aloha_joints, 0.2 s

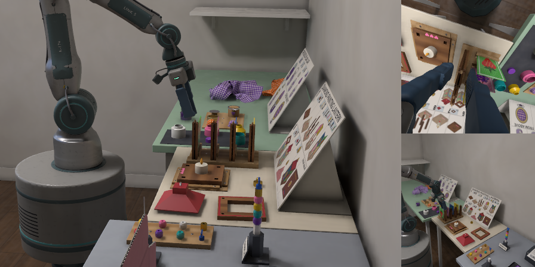R joints 40 -12 135 -5 40 15, 297 -242 165, 18 -23 -96, 78 62 0, 32. Torso joints 26. Base. Camera -904 -1454 637, 68 66 -30, 70 -71 1
[0.696, -0.215, 2.360, -0.092, 0.705, 0.267, 0.35, 0.026, 0.000, 0.000, 0.000]

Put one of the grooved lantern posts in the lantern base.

[0.709, -0.171, 2.385, -0.095, 0.635, 0.261, 0.35, 0.026, 0.000, 0.000, 0.000]
